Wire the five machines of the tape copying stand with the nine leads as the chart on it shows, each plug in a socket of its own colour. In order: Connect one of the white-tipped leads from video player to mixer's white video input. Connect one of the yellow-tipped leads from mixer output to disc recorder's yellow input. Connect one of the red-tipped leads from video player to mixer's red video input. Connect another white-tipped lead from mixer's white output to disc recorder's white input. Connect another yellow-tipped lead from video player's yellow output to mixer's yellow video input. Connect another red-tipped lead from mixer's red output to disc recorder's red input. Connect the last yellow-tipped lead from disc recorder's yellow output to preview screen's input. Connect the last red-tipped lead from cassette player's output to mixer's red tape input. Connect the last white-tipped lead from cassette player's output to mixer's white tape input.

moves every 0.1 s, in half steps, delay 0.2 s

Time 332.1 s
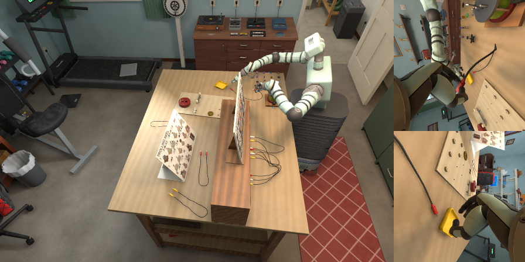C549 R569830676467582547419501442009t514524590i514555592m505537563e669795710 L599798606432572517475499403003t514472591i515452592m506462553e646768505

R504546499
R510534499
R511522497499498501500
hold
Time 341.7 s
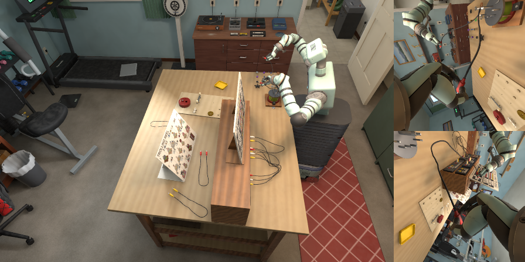C549 R626769662425562523471500404002t515528591i515548592m505538552e715766727 L603769586425562523471500404003t515472591i515452592m506462553e645760486

B488562512
B488565512
B488567513
B488568513
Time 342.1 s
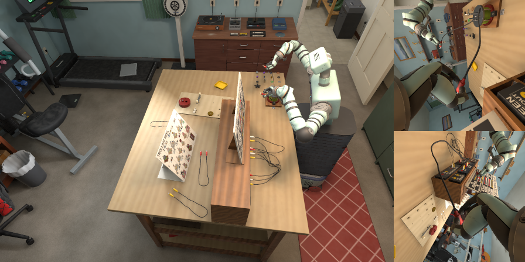C549 R621769631424562520474500403002t515528591i515548592m505538552e707766700 L600769554425562520474500403003t515472591i515452592m506462553e645760458

B488569513
B487568513
B488566512
B489564512
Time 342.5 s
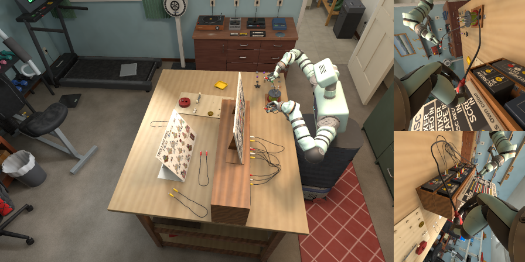C549 R616769596423562517478500402002t515528591i515548592m505538552e699766669 L598768518424562517478500403003t515472591i515452592m506462553e647760424

B489562512
B489557511
B490553510
B492547509
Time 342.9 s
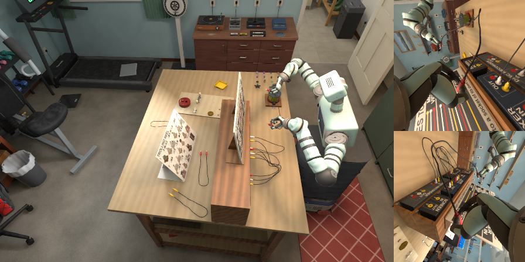C549 R612768563423562514482500402002t515528591i515548592m505538552e693766638 L597768484423562515481500402003t515472591i515452592m506462553e649760391

B493541507
B494535506
B495528505
B496521504
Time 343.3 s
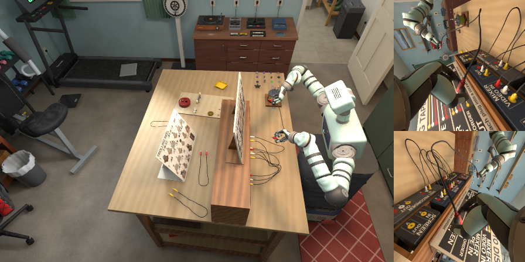C549 R610768539423562512484500401002t515528591i515548592m505538552e689766615 L598768460423562513484500401003t515472591i515452592m506462553e652760368

B498513503
hold
hold
hold
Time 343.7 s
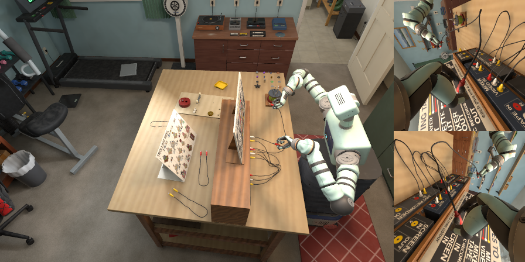C549 R610768529422562512485500401002t515528591i515548592m505538552e687766605 L598768450423562512485500401003t515472591i515452592m506462553e654760357

hold
hold
hold
hold
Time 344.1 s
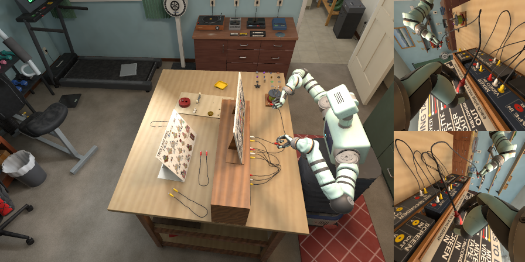C549 R610769531422562511485500401002t515528591i515548592m505538552e687766605 L598768452423562512485500401003t515472591i515452592m506462553e654760357

hold
hold
R504514496497500497500 L504510510497500497500
R502528490493500496500 L504516521492502494500
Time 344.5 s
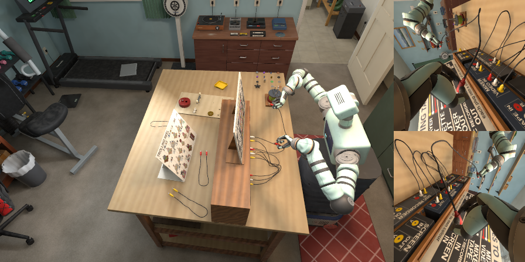C549 R610768530422562511485500401002t515528591i515548592m505538552e687766605 L598768451423562512485500401003t515472591i515452592m506462553e654760357

R499542484487498493500 L504522538487504490500
R496558479480496488500 L502530557485506484500
R495574474475496486500 L504538572479506479500
R493586470470496484500 L505544582475506477500t500494497
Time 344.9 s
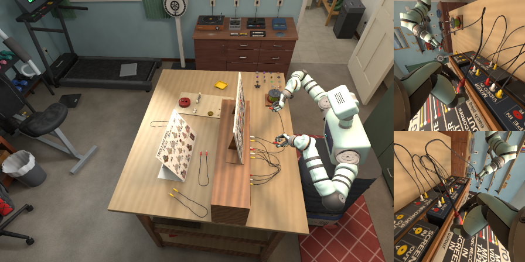C549 R609776527426567506486494401002t515528591i515548592m505538552e686769605 L598773458427568508483494402003t515472591i515452592m506462553e647761362

R493588467470494484500i501495498 L505546585473506479500t500493497i501506497
R493588467472492483500t500506497i501494497 L505546585475504480500t500492496i501507496
R495588466472492483500t500507497i501493496 L506544584473502481500t501491496i502508496
R495588466472490486500t500506497i501494497 L505546582473502481500t501490495i502509495
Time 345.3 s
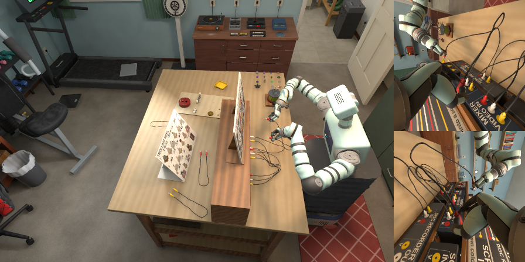C549 R607796520435575488488474404002t515528591i515548592m505538552e683783605 L598784475440580496476478405002t515472591i515452592m506462553e630759382

R490586467476492487500t500507497i501493496 L505546582473502481500t501489495i502510494
R486584466480494488500 L503548581475500483500
R479580467489496494500t501509496i502491495 L498550569480498486500
R475576469494498497500t501510495i502490494 L490554555485498490500
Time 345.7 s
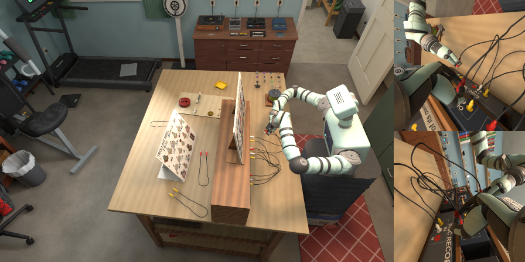C549 R604815512445578469491457410002t515528590i515548592m505538552e681801601 L598794493452585479471461413002t515472590i516452592m506462553e621757408

R473570470 L478554535490500493500
R471562473 L472550520496500496500
R468548478 L467538510
R468534487 L465526504
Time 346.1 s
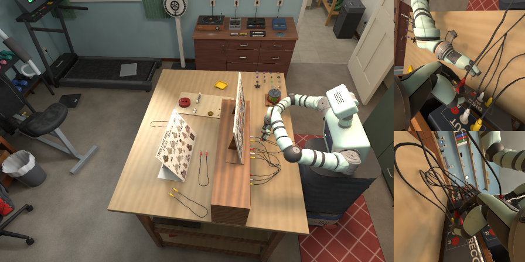C549 R598832506448577463491453412002t515528590i515548592m505538552e678815593 L594806505459585467468453418002t515472591i515452592m506462553e620760427

R468520493 L469516503
R467510498 L476508501
R472506500 L484502498
R476502498t501509496i502492495 L493500499t501491496i502509495
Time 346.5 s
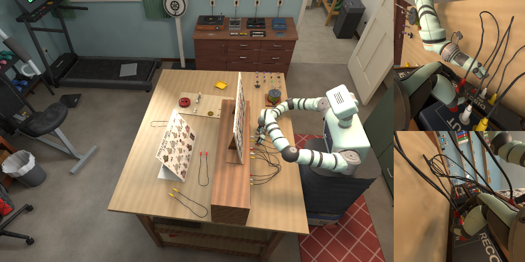C549 R589839504448577464491453412002t515528590i515548592m505538552e674820586 L586811506460585467468453418002t515472591i515452592m506462553e619766432

R484500498t500506497i501494497 L499500499t501494497i501506497
R493500499t500504498i500496498 Lt501495498i501505498
R499500499 Li500505497
hold
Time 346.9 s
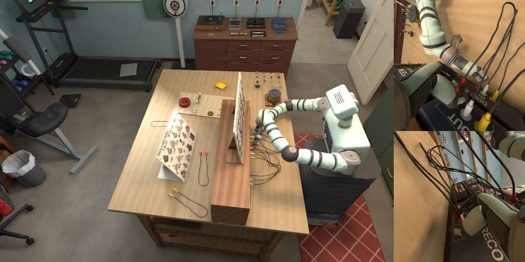C549 R584840504448577464491453412002t515528590i516548592m505538552e670821583 L584812507459585468468454417002t515472591i516452592m506462553e620767433

hold
hold
hold
hold
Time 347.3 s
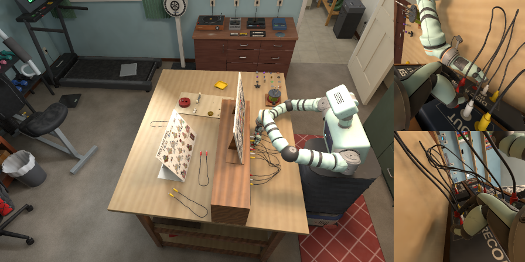C549 R584840504448577464491453412002t514528590i515548592m505538552e670821583 L584812507459585468468454417002t515472591i515452592m506462553e619767433

hold
R501500496 L503500497
hold
L504500496
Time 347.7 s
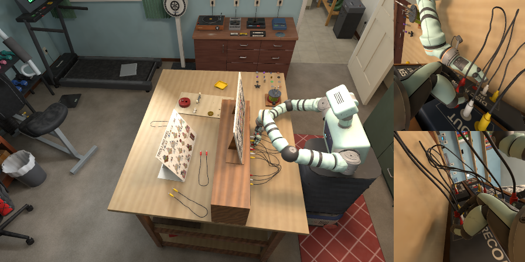C549 R584840504448577464491453412002t514528590i515548592m505538552e670821583 L584812507459585468468454417002t515472591i515452592m506462553e619767433

hold
hold
hold
hold
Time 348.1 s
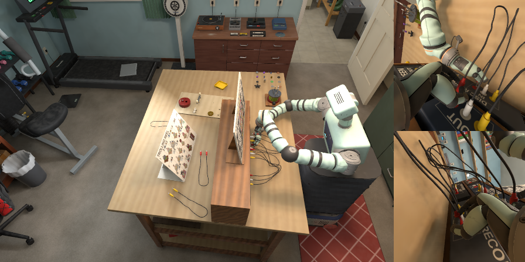C549 R583840504448577464491453412002t514528590i515548592m505538552e670821582 L584812507459585468468454417002t515472591i515452592m506462553e619767433

R501498499501500499500 L501496499501494507500
R499496499501500496500 L496494499504486513500
R497496497500502494500 L494494497504484516500
R500498497500502494500 L497494497504486516500
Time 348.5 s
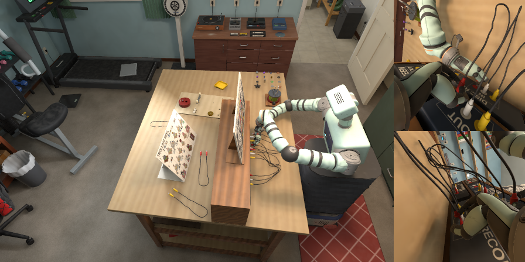C549 R583840504449578464491453412002t514528590i515548592m505538552e669821582 L583812507458584467472453416002t515472591i515452592m506462553e619766432

R501498499 L501496499501492510500
hold
hold
hold
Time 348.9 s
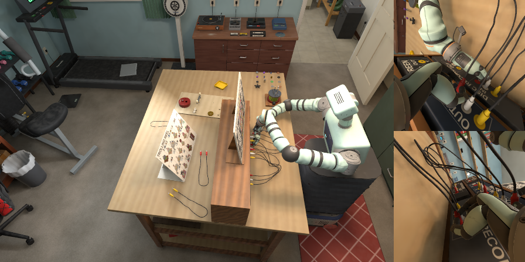C549 R582840504451579464489453412002t514528590i515548592m505538552e668820582 L581811507453581465484453413002t515472591i515452592m506462553e620765431

hold
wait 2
R500498497 L500498497503498500500
R497498497501500501500 L497498497503496500500
R497500497 L497498497
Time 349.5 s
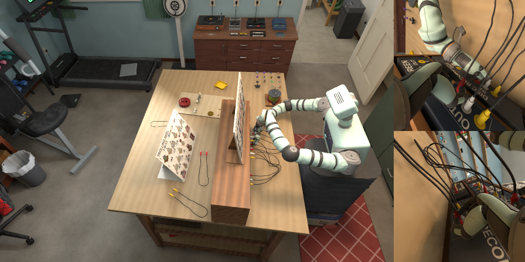C549 R582840504451579464489453412002t514528590i515548592m505538552e668820582 L581811507453581465484453413002t515472591i515452592m506462553e620765432

R497500497 L499498499
R497498500 L499498499
R497498500 L499500499
hold
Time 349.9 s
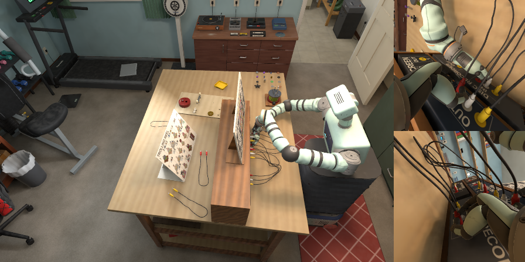C549 R581840504451579464489453412002t514528590i515548592m505538552e667820581 L580811507454581465485454413002t515472591i515452592m506462553e620765432

Li501506497
Lt500494497i501507497
Lt500493496i501508496
Lt500492496i502509495
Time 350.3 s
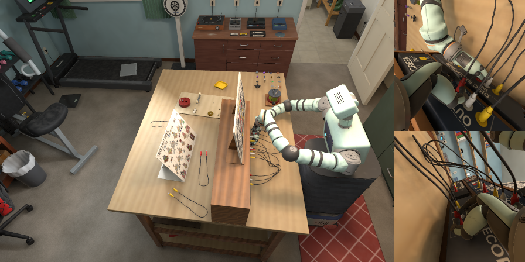C549 R580840505451579464489453412002t515528590i515548592m505538552e667820581 L579811507454581465485454413002t515472591i515452592m506462553e620765432

Lt500491496i502510495
Lt500490495i502511494
hold
R500500497t501507497i501493496m500500501 L501498499t502484491i503515490
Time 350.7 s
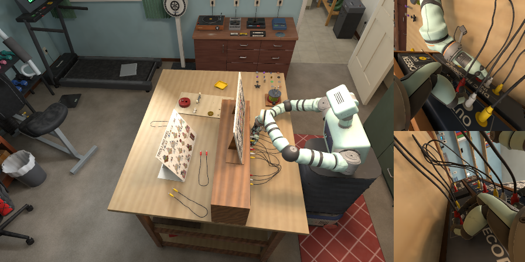C549 R580840505451579464489453412002t515528590i515548592m505538552e667820581 L579811507454581465485454413002t515472590i516452592m506462553e620765432

R496498499t501509496i502491495 L499498499t502480487i503519486
R494498500t501511495i502490494 L496500499t502479487
R493502501t501513494i503488493 L494500497
R491504503t501515492i503487491 L494500497i504520485
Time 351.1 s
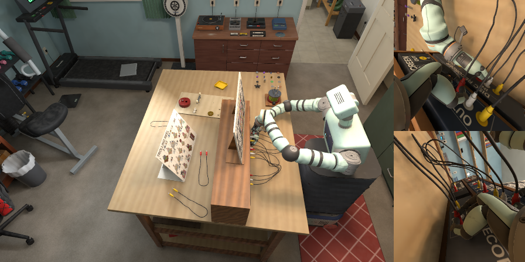C549 R579840504451579464489453412002t515528590i515548591m505538553e666820580 L579811507454581465485454413002t515472590i516452592m506462553e620765433

R491502503t501517491i504485490 L494500497
R493502504t501518489i504483488 L493500496
R490502504t501520487i504482486m500500499 L490500496
R489502503 L487502496
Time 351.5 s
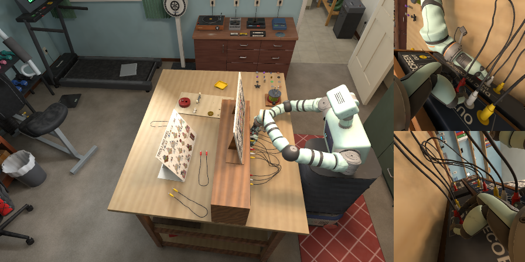C549 R578840505451579464490453412002t516528590i515548591m505538553e665820579 L578811507454581465485454413002t515471591i516452592m506462553e620766433

R487502504t501520488 L487500496
R486502506 L486500497
R486502506 L487500498
R489502503
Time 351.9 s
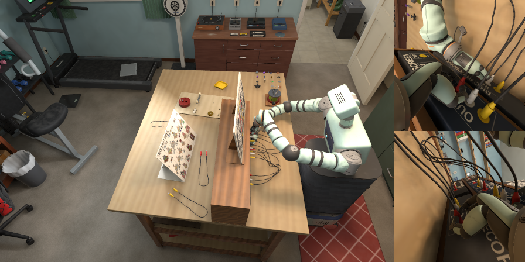C549 R577840505451579463490453412001t517529590i516548591m505538552e665820578 L576811507454581465485454413001t516470590i516452592m506462553e620767434

L492500497
hold
hold
hold
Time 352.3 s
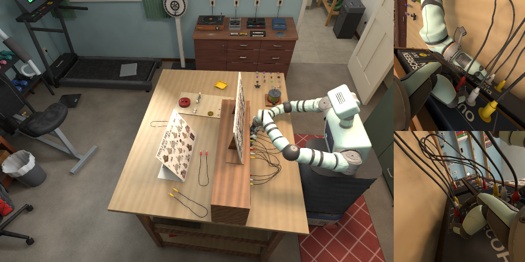C549 R576840505451579464490453412001t517529590i516548591m505538552e664820578 L576811507454581465485454413001t517470590i516452592m506462553e620767435

Rt499510495i501489494 Lt500489494i502512493
R494502503t499500500i500499500 L493500496t499500500i500501500
R499502501t500499500i499501500 L496500496t500501500i500499500
R504502499t500499500i497502500 L503500494t499502500i500499500
R510498499t500498500i499501500 L509498494t500502500i500498500
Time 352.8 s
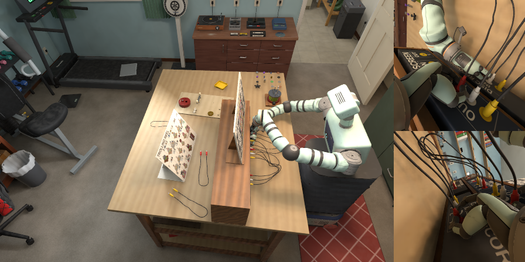C549 R575840505451579464490453412002t518528590i519549592m505538552e664820578 L575811507454581465484454413002t517471590i515451593m506462553e620767435

R517494500t500497500i500502500 L514494497t500503500i500498500
R523486503t498495500i498506499m500499504 L521486499t498506501i499494499m500501504
R527478507t498497501i498506499m500499505 L530478502t498504500m500501505
R532472513t498499501i498503500m500500505 L537472500t498501500i499497499m500500505
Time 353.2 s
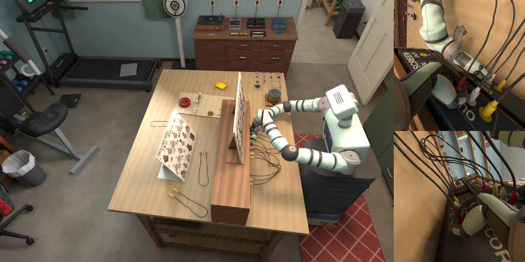C549 R577840506451579464489453412006t518526590i517552592m505538552e665820579 L576810507454581465485454413007t517474590i515448593m506462553e620766434

R541470519m500500505 L543470492m500500505
R548466523t499500500m500500505 L544470474504500501500m500500505
R551458526t499500500 L544474454510502504500
R548444526 L539480434515504507500
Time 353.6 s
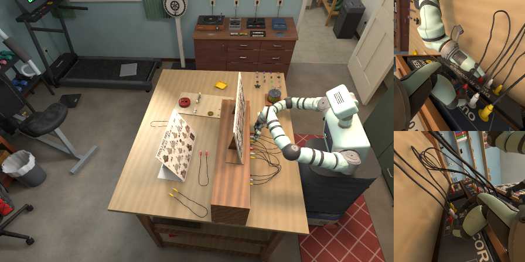C549 R585833510451579464489453412010t516524591i515556592m505537559e670817586 L584804507453581465485454412010t515476590i514444592m506463560e620762432

R544432524501500501500m500500501 L531486417520504509500
R537428523506502503500 L524490404524504510500e507532384
R532430522510504504500 L519492400525504512500
R531440520518506507500 L519494397527504513500
